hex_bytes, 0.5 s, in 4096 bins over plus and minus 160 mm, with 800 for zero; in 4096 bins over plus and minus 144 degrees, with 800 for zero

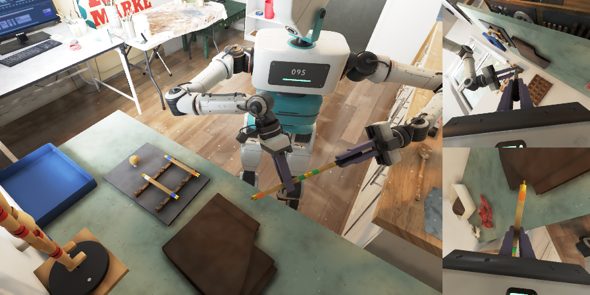R 193 608 414, 35 80 -49, -16 57 81, 14. L 362 568 478, -93 19 -32, 36 70 -62, 14. Base. Camera 1612, -1 73 69, 100 1 0

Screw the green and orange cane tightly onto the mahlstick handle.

8008037FC78C7FF802EEF8018007FF8047FFB50FFF800800800
